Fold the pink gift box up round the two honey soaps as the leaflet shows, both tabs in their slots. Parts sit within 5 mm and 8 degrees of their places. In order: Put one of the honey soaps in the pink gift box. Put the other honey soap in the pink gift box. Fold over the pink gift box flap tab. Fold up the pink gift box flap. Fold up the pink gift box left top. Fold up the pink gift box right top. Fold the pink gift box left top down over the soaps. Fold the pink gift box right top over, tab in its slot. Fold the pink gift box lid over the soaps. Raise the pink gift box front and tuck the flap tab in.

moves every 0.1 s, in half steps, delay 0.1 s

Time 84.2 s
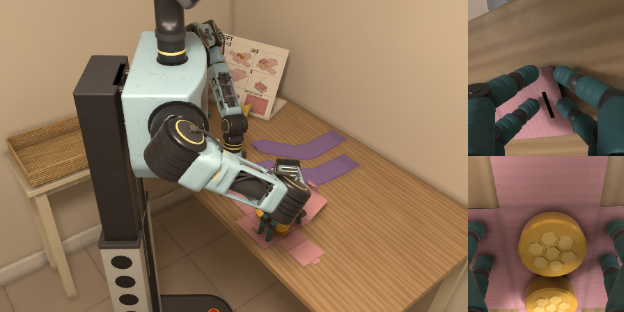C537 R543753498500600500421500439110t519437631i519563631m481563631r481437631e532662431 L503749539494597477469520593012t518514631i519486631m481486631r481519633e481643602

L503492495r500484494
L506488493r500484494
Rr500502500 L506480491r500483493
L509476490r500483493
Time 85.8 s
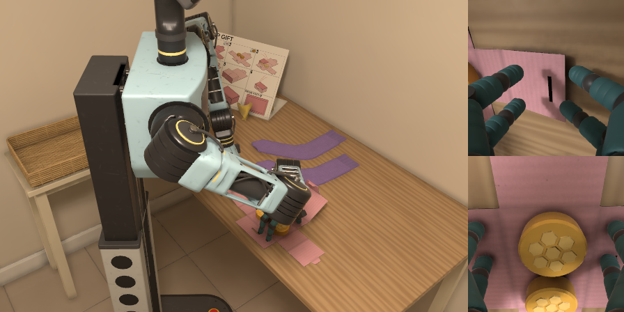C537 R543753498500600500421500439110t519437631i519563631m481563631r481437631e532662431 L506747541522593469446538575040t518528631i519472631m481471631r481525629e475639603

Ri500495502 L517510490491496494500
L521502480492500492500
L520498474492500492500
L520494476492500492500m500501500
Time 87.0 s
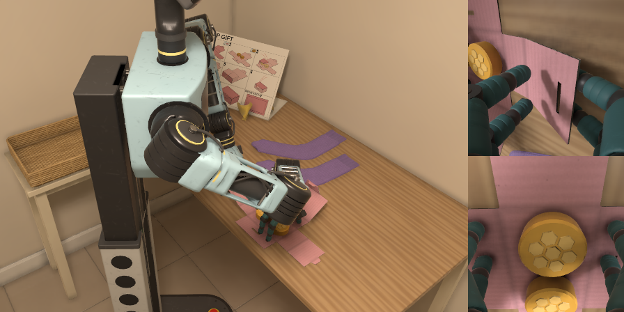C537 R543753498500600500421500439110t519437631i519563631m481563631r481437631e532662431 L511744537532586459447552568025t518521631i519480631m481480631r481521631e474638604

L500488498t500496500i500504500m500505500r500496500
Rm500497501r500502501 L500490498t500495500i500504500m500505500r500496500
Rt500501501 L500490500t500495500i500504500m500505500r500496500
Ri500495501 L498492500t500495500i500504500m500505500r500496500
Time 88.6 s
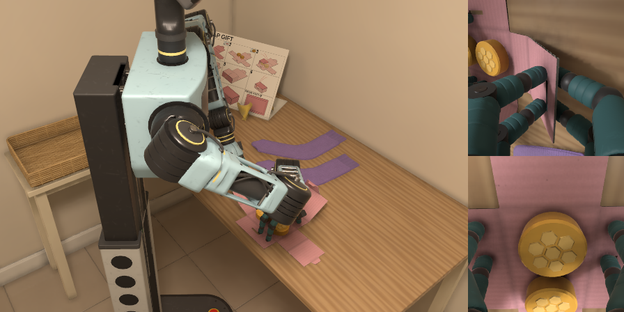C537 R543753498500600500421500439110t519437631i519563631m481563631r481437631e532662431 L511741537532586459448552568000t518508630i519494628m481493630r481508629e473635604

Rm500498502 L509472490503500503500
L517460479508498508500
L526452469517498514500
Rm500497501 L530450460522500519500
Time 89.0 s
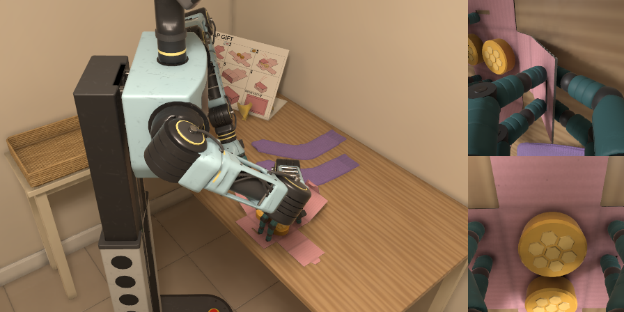C537 R543753498500600500420500439110t519437631i519563631m481563631r481437631e532662431 L513736535530587462446549569000t518508630i519493628m481493630r481508629e474634604

Rr500502500 L536452453530500523500
L536456449533502526500
L539462445534500528500e582582466
L539468445533500526500e596584450
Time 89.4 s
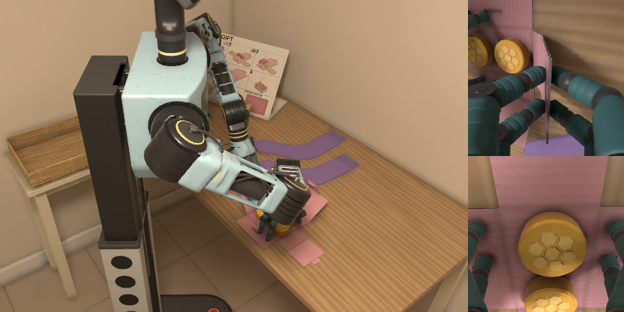C537 R543753498500600500420500440110t519437631i519563631m481563631r481437631e532663431 L518729528518596478441529575000t518507630i519493629m481493631r481507628e482644601

Ri500495502 L536474453528500523500
L527482461523500516500t500494498i500506497m500512494r500495498
Rr500502501 L516494477516500512500
L504502491512500509500
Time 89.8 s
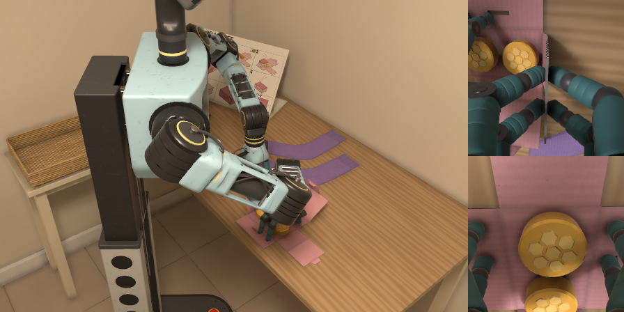C537 R543753498500600500420500440110t519437631i519563631m481563631r481437631e532663431 L524726520505600493439509578000t518507630i519493629m481493631r481507628e496655593

L495512503509500506500
Rt501502500 L492520508509500506500
Rr500502501 L492530508509500506500
L495538505511500507500
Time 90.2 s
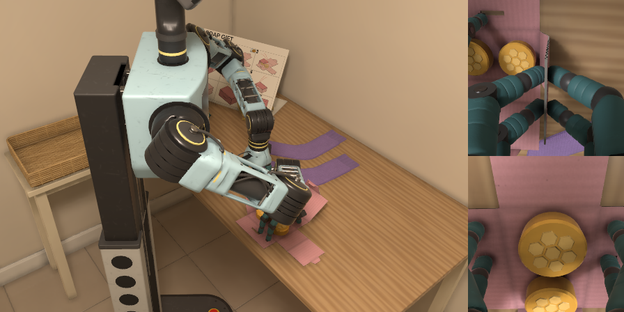C537 R543753498500600500420500439110t519437631i519563631m481563631r481437631e532663431 L523728521501600499439501579000t518507630i519493629m481494630r481507628e497657591

L498542500511498507500
Rt500501501 L504542493509498506500i500507496
L504532491507498506500
L504524491505500505500t500496498i500506497m500509496r500497499
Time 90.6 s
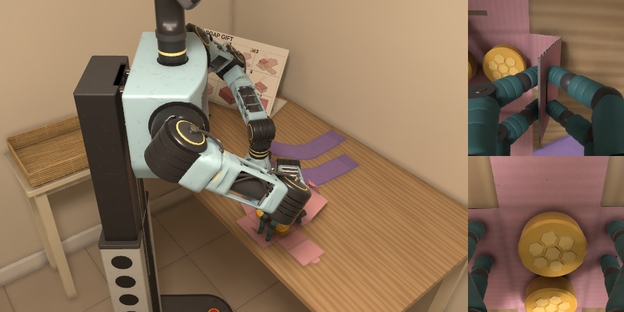C537 R543753498500600500420500439110t519437631i519563631m481563631r481437631e532663431 L523734521497600504439495579000t518507630i519493629m481494630r481507628e499660588

Rr500503502 L501512494503500503500t500498500i500503499m500504499r500499500
L501506496t500501500i500499500m500499500r500501500
Rt499502501 Lt500503500i500497500m500497500r500503500
Rr500503501 Lt500505500i500496500m500495499r500505500
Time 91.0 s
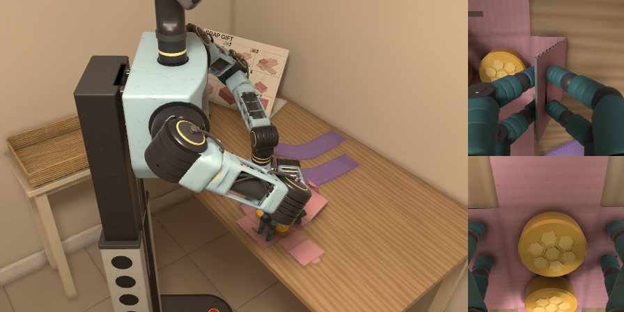C537 R543753498500600500420500439110t519437631i519563631m481563631r481437631e532663431 L524737520494600507439491579000t518508631i519491629m481492631r481507629e501662585

Lt500518500i500483501m500482499r500519502
Lt500523500i500479501m500478500r500523502
Lt500517500i500483501
hold
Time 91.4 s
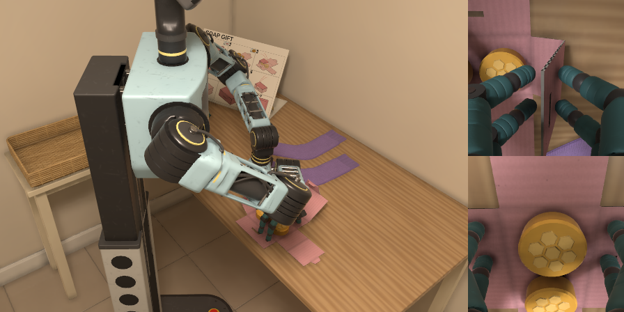C537 R543753498500600500420500440110t518437631i519563631m481563631r481437631e532663431 L524737520494600507439491578028t518523631i519479630m481479631r481521630e501662585

Lm500496500
L498496500i500498500
Rt500501500r500503500 L492472506495500495500r500500501
R497512495 L486440515488500491500
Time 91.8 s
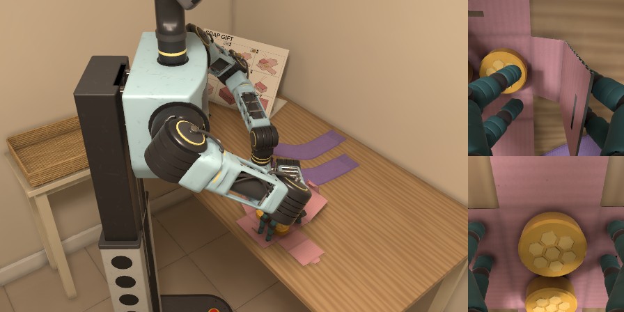C537 R543753498500600500420500440110t518437631i519563631m481563631r481437631e532663431 L524737520494600506439491578045t518531631i519470631m481469631r481532630e500662586

R496500491 L481416522484500488500
R495488487500498500500 L480412524482500488500
R495486487 L484434517488500491500
R496488491r500500501
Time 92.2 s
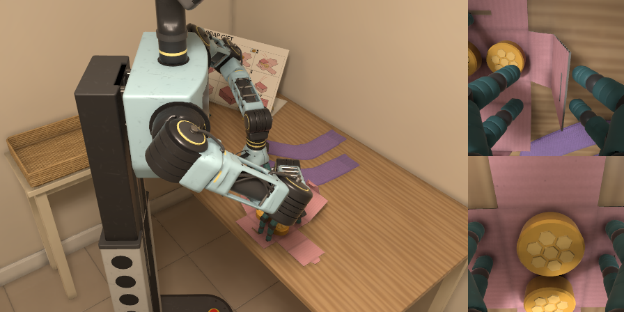C537 R543752497500600500421500439106t518437631i519560632m481561632r481439631e533662429 L521724524502600497438503579046t518531631i519469631m481469631r481532631e493651596

Rt500499500i500503499m500501499r500498500 L496488499499500498500
Rm500502499
Ri500504498 L498500500
Ri500503499
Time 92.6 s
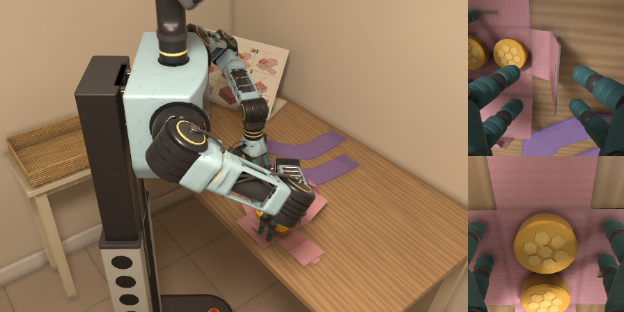C537 R543751496500600500421500439108t518437631i519561632m481562631r481438631e533662428 L521721525503600496439505579046t518531631i519469631m481469631r481532631e492650597

Rt500505500i500497500m500496500r500504500
Rt500512500i500488500m500488500r500511500
Rt500512500r500511500
Rt500511500i500490500m500489500r500511500
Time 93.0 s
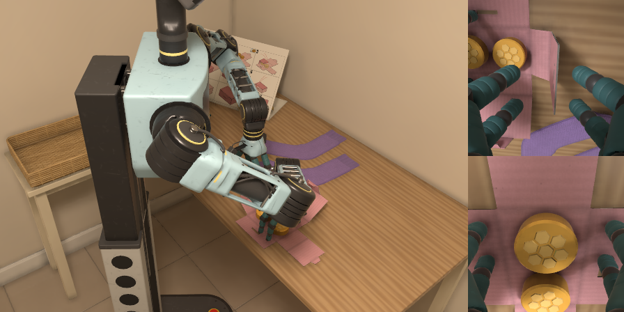C537 R543751497500600500421500439095t518444631i519556632m481556632r481444632e533662428 L520721525503600496438505579046t518531631i519469631m481469631r481532631e492650597

Rt500511500i500490500m500489500r500510500
Rt500511500i500489500m500489500r500510500
Rt500504500m500496500r500509500
Rt500504500i500497500m500496500r500503500
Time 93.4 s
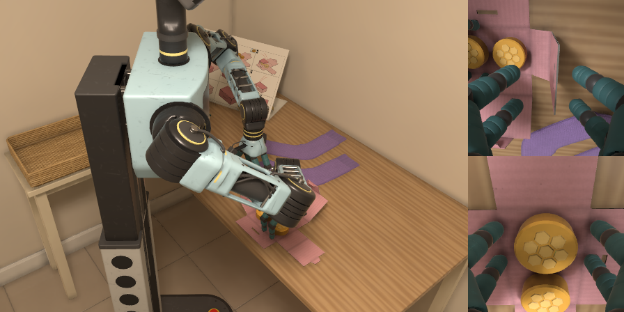C537 R543751497500600500421500439070t518458631i519544632m481543631r481455632e533662428 L520721525503600496438505579046t518531631i519469631m481469631r481532631e492650597

Ri500497500m500497500r500504500
Rt500503500i500497500m500495500
Rt500501500i500498500m500498500
Rt500503500i500496500m500496500r500504500
